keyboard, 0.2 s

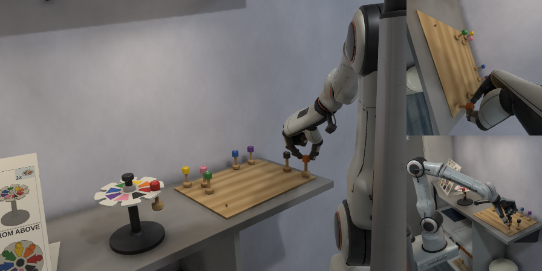R 303 378 1054, 24 89 38, -85 1 53, 6, tips 21 46 176, 22 85 178, 9 62 100, -14 57 89, -30 57 80. Base. Camera 469, -2 26 97, 100 10 0

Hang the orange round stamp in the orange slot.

> a21 r12 s4 q4 x6 index 0 -1 0 middle 1 -1 -2 ring 0 0 -3 little 1 1 -2
